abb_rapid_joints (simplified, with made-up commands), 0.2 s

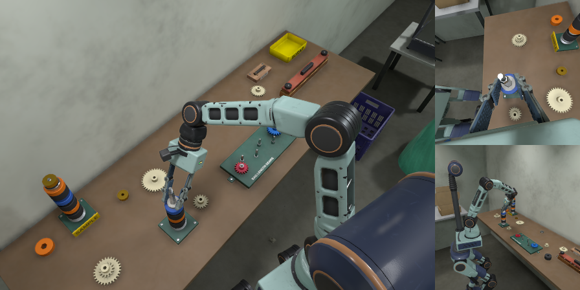R joints 19 21 42 103 21 65 -103, 409 256 193, -23 49 -84, 91 42 0, 36. Torso joints 262. Base. Camera -35 397 1071, 49 -33 -80, -55 -84 1
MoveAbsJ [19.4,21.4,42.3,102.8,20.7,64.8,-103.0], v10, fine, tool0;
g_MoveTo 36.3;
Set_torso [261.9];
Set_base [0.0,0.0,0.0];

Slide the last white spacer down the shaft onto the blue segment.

MoveAbsJ [19.3,21.5,42.3,103.0,20.6,64.6,-103.1], v20, fine, tool0;
g_MoveTo 60.5;
Set_base [0.0,0.1,0.0];
